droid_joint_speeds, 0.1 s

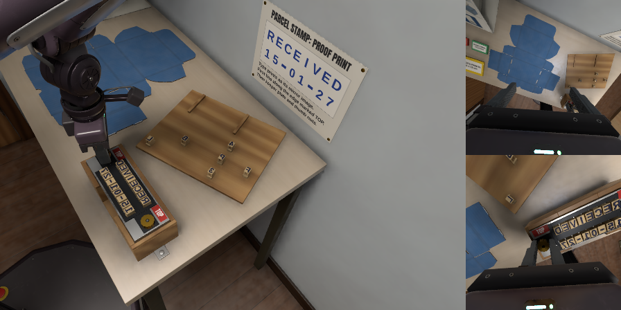R joints 107 14 -131 125 -50 -5 -135, 312 -70 94, 0 0 -100, -54 -84 0, 24. L joints 134 13 -133 72 -77 49 143, 571 154 395, 0 0 -100, 9 -100 0, 110. Torso joints 785. Base. Camera 145 -501 635, 51 34 -79, 64 -76 8

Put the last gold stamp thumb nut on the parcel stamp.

[-0.27, 0.19, 0.26, -0.03, -0.31, -0.12, 1.91, 1.00, 0.00, 0.01, 0.01, 0.02, 0.01, -0.01, 0.01, 0.00, 0.003, 0.000, 0.000, 0.00]
